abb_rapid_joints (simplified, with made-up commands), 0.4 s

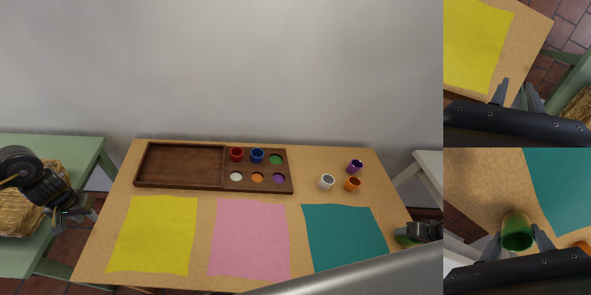R joints 43 92 -119 94 1 -13 122, 201 -691 818, 25 -18 -95, 56 83 -1, 60. L joints 72 50 -97 101 -71 -15 134, 460 360 891, 0 0 -100, 9 100 0, 35. Torso joints 854. Base. Head -12 50. Camera 125 -16 1546, 63 -13 -77, -21 -98 0
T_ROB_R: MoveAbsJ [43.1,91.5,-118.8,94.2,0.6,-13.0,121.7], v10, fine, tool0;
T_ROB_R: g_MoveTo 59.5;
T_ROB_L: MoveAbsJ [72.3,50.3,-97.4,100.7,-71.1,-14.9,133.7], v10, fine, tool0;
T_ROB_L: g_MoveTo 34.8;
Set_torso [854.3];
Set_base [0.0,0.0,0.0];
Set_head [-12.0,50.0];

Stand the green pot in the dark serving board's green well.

T_ROB_R: MoveAbsJ [46.0,100.1,-111.6,102.3,-9.2,-13.6,119.2], v150, fine, tool0;
T_ROB_R: g_MoveTo 49.6;
T_ROB_L: MoveAbsJ [72.3,50.4,-97.4,100.7,-71.0,-14.9,133.6], v10, fine, tool0;
